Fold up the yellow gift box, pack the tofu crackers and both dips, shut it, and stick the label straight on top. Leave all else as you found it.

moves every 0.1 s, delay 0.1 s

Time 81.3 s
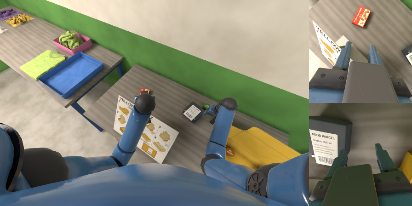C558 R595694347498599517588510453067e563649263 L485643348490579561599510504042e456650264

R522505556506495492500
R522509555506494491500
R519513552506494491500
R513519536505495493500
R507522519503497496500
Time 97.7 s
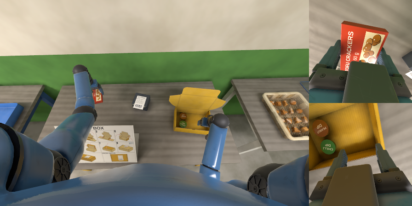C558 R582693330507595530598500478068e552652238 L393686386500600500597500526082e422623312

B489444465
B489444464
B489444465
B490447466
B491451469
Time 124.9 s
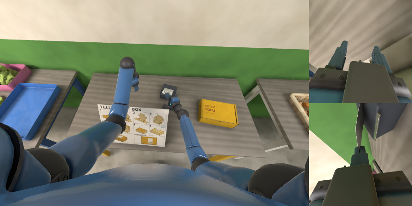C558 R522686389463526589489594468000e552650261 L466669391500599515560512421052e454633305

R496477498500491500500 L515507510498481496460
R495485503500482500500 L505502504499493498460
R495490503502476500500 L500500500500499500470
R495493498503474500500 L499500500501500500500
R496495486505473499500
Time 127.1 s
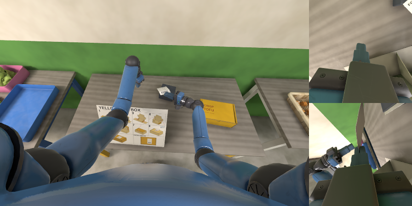C558 R519676381420522556510597476000e557648271 L472671395501599513578507437000e457629310

B512489455
B515487445
B517485437
B519484432
B519483427
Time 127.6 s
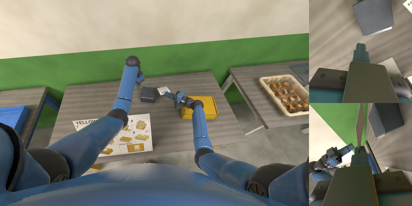C558 R519676381420522556509597476000e555648271 L471671395501599512577507437000e454629308

B520482425
B520482424
B519483427
B518484430
B517485436
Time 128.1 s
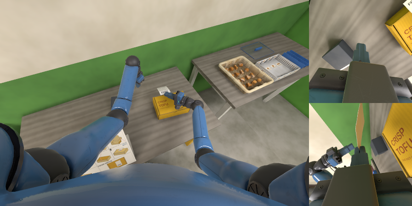C558 R518676381420522556509597476000e555648270 L471671395501599512577507437000e453629308

B515487444
B512489454
B509492464
B507495475
B504497487
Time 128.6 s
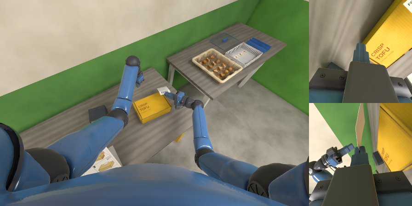C558 R518676381420522556509597476000e555648270 L471671395501599512577507437000e455629309

hold
hold
hold
hold
hold
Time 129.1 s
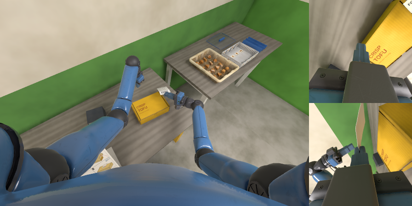C558 R519676381420522556509597476000e557648271 L471671395501599512578507437000e457629310

R498501498499499500500 L502502498499498500500
R483505486497492500500 L507510484496489500500
R467509473494485500500 L513519469494480499500
R459511470494485500500 L515522462493476499500
R461512475495487500500 L515521464492476499500
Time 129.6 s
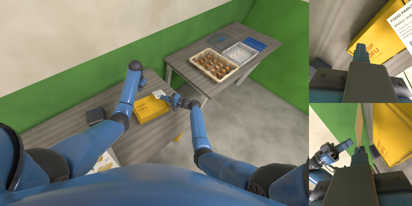C558 R509679374413525542513595472000e556648270 L475677386500600506589503454000e458632306

R476508486497492500500 L510513478495485500500
L503504493498495500500
hold
hold
R500500500 L500500500
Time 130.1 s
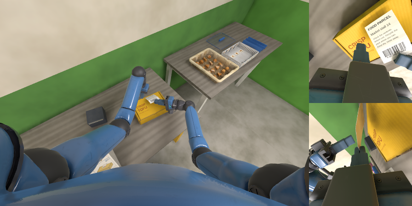C558 R500682369409526533516594470000e554647271 L478682378500600500596500471000e459635301

hold
hold
L499500499
hold
hold
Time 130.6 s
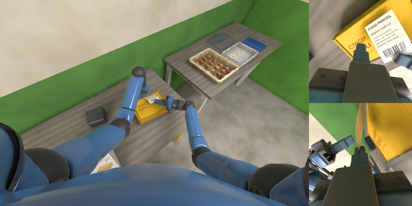C558 R500682369409526533516594470000e554647272 L478682378500600500596500471000e459635301

hold
R499509499 L513505506
R499519498 L526512512
R501522496500501500500 L531518514
R504521494 L529523513500501500500
R504520493 L517526508
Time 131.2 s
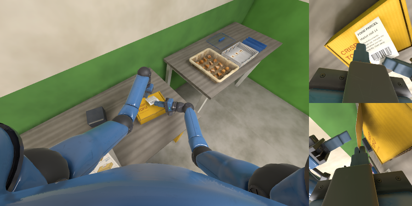C558 R500688368409526534516594470000e554647273 L487687382500600500596500471000e464631306

R503517495 L505525503
R501510497 L499522500
R499503498500500499512 L499517500
R499499500 L500512499
L500508498
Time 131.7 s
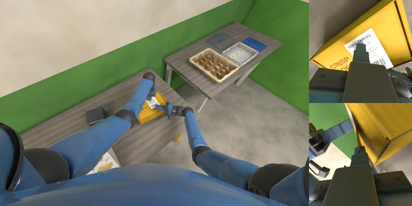C558 R502695366410526534516594470000e554647273 L491700384500600499595500470000e466627310

R501499500
R503500499
R509499497 L500505499
R517497494
R525494491
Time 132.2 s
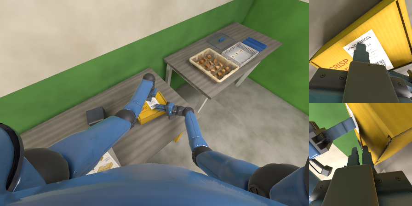C558 R503695366410527534516594470012e555647273 L492701384500600500595500470000e466627310

R530491490 L500504499
R533489489 L500499499
R532488489 L502494496
R520492492 L508492485
L513495474
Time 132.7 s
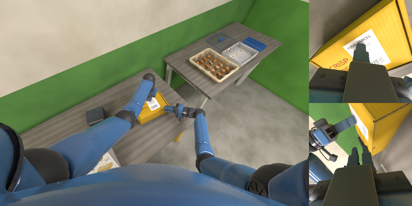C558 R519690359410527534516594470012e558649264 L492700383500600500595500470000e466628308

L510505478
R499499500 L504512489
L501510497
L500503500
L501498500
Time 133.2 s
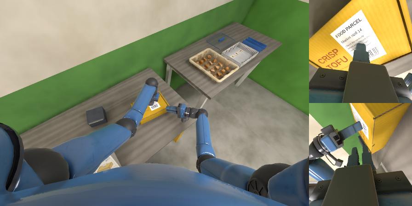C558 R521689359410527534516594470012e558649265 L496701376500600500596500470000e467634302

L502492498
L508490486
L514494474
L510505478
L504514489
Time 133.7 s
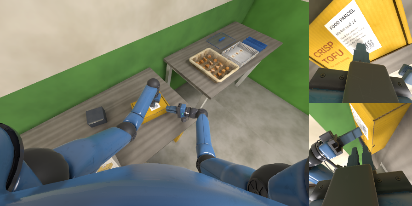C558 R521689359410527534516594470012e558649264 L499698369500600500595500470000e467637296

L501512497
hold
hold
hold
hold
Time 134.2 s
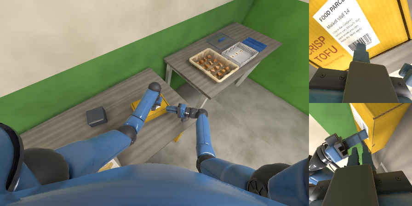C558 R521689359410527534516594470012e558649265 L500701367500600500596500470000e467638295

hold
hold
R500500502
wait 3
R511494509 L500494502
R523487518500500501540 L498483502500500500500
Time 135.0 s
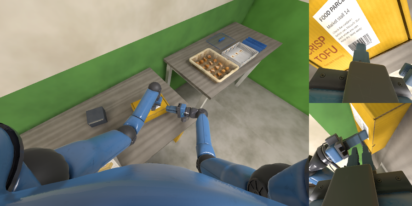C558 R521689359410527534516594470012e558649265 L500701367500600500596500470000e467638295

R528484521500500500540 L487470501502500500500
R526484520500500500540 L473465497504500500540
R525483519500500500540 L461468494506500499540
R525483519500500500540 L454473493507500499540
R526484519500500500540 L452477493506500500540
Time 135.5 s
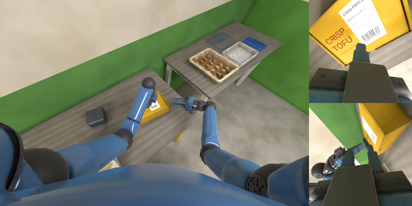C558 R534681369409526534516594470041e564645275 L490687366501600506595501470004e461642289

R524485518500500500540 L452479494506500500540
R515491512500500499540 L452481494507500500540
R505497504500500499531 L451481493507500501540
R500500499500500500500 L450481493506500501532
L454482493506499500500
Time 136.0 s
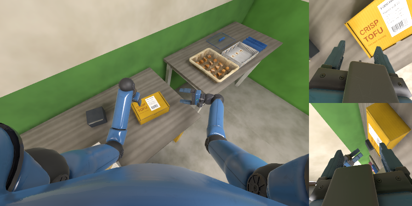C558 R544675376410526534516594470092e569641283 L463675362501598519595504470076e450647278

L472489496504499500500
L491496499
R501500501
hold
hold
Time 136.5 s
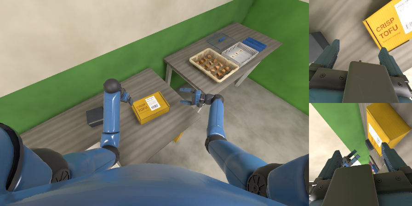C558 R544675376410526534516594470094e569641284 L451670361501597525596506471094e447649275

L499500499
L499500499
hold
hold
hold
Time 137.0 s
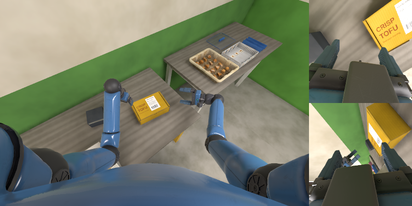C558 R544675376410526534516594470094e569641284 L451670361501597524596506472094e447649275

hold
hold
R499500499
hold
hold
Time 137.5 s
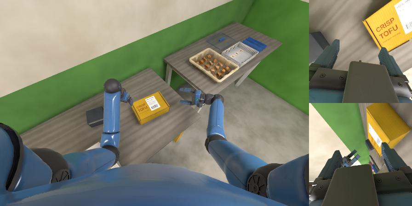C558 R544675376410526534516594470094e569641284 L451670361501597524596506472094e447649275

hold
hold
hold
hold
hold
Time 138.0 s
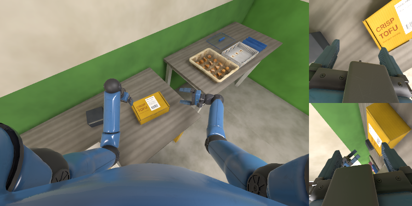C558 R544675376410526534516594470094e569641284 L451670361501597524596506472094e447649275

hold
hold
hold
hold
hold
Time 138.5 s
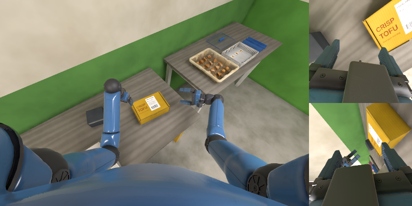C558 R544675376410526534516594470094e569641284 L451670361501597524596506472094e447649275

done
